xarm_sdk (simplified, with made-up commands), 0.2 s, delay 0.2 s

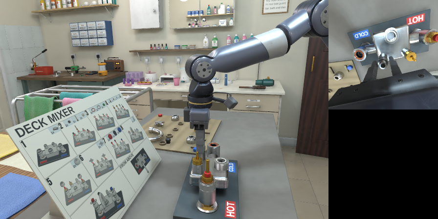R 601 276 111, 0 0 -100, -12 99 0, 35. Base. Camera 473 920 416, 33 -90 -28, -94 -33 -4
arm.set_servo_cartesian([601.1, 276.5, 110.6, 180.0, -0.2, -173.0])
arm.set_gripper_position(269)
base.move(0.0, 0.0, 0.0)

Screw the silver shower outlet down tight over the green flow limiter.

arm.set_servo_cartesian([601.1, 276.5, 110.5, 180.0, 0.3, -172.3])
arm.set_gripper_position(0)
base.move(0.0, 0.2, 0.0)
